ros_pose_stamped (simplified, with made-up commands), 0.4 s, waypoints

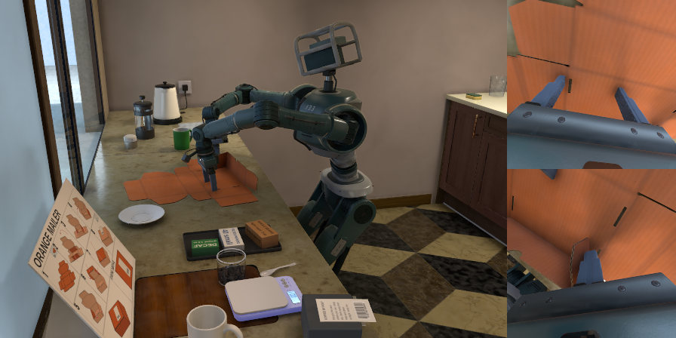R 462 -132 37, -6 33 -94, 75 -61 -26, 0. L 516 64 16, -12 -2 -99, 17 -99 0, 90. Base. Camera 704 1746 692, -20 -92 -34, -98 21 0
right_pose: {position: {x: 0.4620, y: -0.1319, z: 0.0371}, orientation: {x: -0.895, y: -0.412, z: -0.043, w: 0.165}}
right_gripper: {position: 0.0000}
left_pose: {position: {x: 0.5156, y: 0.0636, z: 0.0157}, orientation: {x: 0.994, y: 0.086, z: -0.063, w: 0.006}}
left_gripper: {position: 0.0900}
base: {forward: 0.0000, left: 0.0000, turn_left: 0.000}

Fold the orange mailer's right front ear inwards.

right_pose: {position: {x: 0.4449, y: -0.1084, z: 0.0349}, orientation: {x: -0.925, y: -0.338, z: -0.028, w: 0.168}}
left_pose: {position: {x: 0.5146, y: 0.0630, z: -0.0020}, orientation: {x: 0.994, y: 0.082, z: -0.070, w: 0.006}}
base: {forward: 0.0000, left: 0.0001, turn_left: 0.000}
